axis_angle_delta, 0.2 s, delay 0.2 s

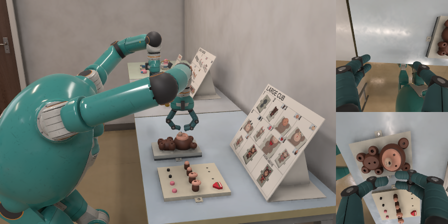R 484 13 104, 0 1 -100, 100 -5 0, 12, tips 0 -16 127, 12 14 128, -12 13 129. L 385 293 195, 1 0 -100, 9 -100 0, 94, tips 0 56 146, 12 -55 147, -12 -55 147. Base. Camera 371 -1196 596, 4 95 -32, 100 -5 -2

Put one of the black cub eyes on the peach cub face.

right position: -2.2 -5.7 -0.6; rotation: -0.02 -0.03 1.00 17.2; gripper: 1.7; thumb: 0.0 -0.2 0.2; index: 0.0 0.3 0.2; middle: 0.0 0.3 0.2
left position: 0.1 0.0 0.0; gripper: 9.4; thumb: 0.0 0.1 0.0; index: 0.0 0.0 0.0; middle: 0.0 0.0 0.0
base: 0.0 0.0 0.0
